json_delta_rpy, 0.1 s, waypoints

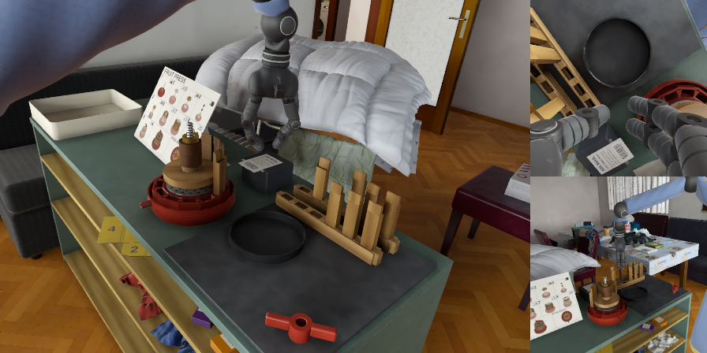R 792 28 235, -2 2 -100, -84 55 3, 21, tips 0 -23 177, 15 21 178, -15 21 178. Base. Camera 229 -636 600, 57 68 -47, 78 -62 6

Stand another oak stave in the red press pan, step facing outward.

{"arm": {"position": {"x": 49.0, "y": -75.5, "z": -17.7}, "rotation": {"roll": -0.6, "pitch": -0.9, "yaw": 17.4}, "grip": 0.13, "thumb": {"thumb_x": 0.0, "thumb_y": 0.1, "thumb_z": 0.1}, "index": {"index_x": 0.0, "index_y": 0.1, "index_z": 0.0}, "middle": {"middle_x": 0.0, "middle_y": -0.2, "middle_z": 0.1}}, "base": {"forward": -0.1, "left": 0.1, "turn_left": 0.0}}
